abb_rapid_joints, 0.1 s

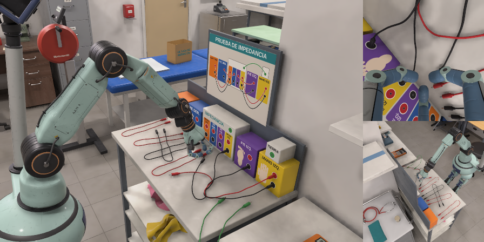R joints -1 27 103 -38 17 -77, 589 -34 929, 45 -17 -87, -29 90 -33, 21, tips 0 -18 133, 16 9 132, -16 9 132. Torso joints 258. Camera -59 -963 1677, 44 77 -47, 87 -49 1
MoveAbsJ [-1.1,26.9,103.1,-37.7,17.5,-76.9], vmax, fine, tool0;
g_MoveTo 20.5;
Set_thumb [0.0,-18.3,132.7];
Set_index [15.6,9.3,132.4];
Set_middle [-15.9,9.3,132.4];
Set_torso [257.8];

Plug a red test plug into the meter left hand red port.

MoveAbsJ [-2.4,27.6,100.1,-32.7,26.7,-66.2], vmax, fine, tool0;
g_MoveTo 20.4;
Set_thumb [0.0,-18.1,132.0];
Set_index [15.7,9.2,132.3];
Set_middle [-16.0,9.3,132.3];
